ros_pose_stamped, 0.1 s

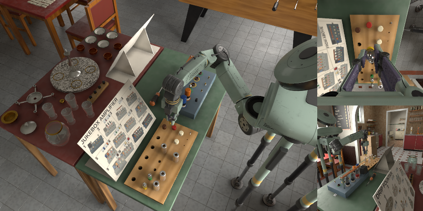R 585 148 178, 1 1 -100, -100 0 -1, 18. Base. Camera 303 780 1189, 29 -53 -79, -89 -46 -2
pose: {position: {x: 0.5847, y: 0.1478, z: 0.1780}, orientation: {x: -0.708, y: 0.707, z: -0.001, w: 0.006}}
gripper: {position: 0.0181}
base: {forward: 0.0000, left: 0.0000, turn_left: 0.000}

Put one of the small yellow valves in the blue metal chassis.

pose: {position: {x: 0.5899, y: 0.0784, z: 0.1776}, orientation: {x: -0.708, y: 0.706, z: -0.003, w: 0.000}}
gripper: {position: 0.0083}
base: {forward: 0.0001, left: 0.0000, turn_left: 0.000}
